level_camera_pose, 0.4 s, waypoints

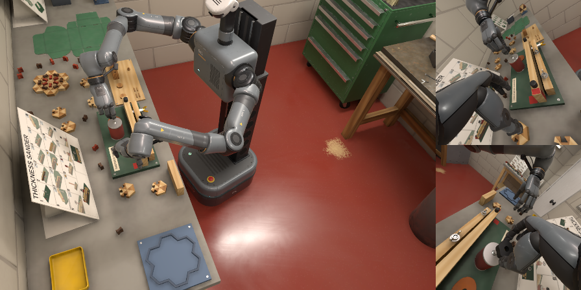R -366 1068 945, 1 100 -2, 38 -2 -92, 18, tips 16 21 123, 25 66 125, 6 45 63, -14 43 56. L -245 1074 733, 0 100 1, 72 0 -69, 76, tips 16 0 124, 28 -92 125, 6 -93 125, -17 -93 121. Base. Camera 1230, 6 80 60, 100 -8 0
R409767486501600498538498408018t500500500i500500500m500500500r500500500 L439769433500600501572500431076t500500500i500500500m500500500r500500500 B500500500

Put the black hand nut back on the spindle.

R409768486501600497538497407003t507532490i498468486 L439769433500600501572501431076i500499500
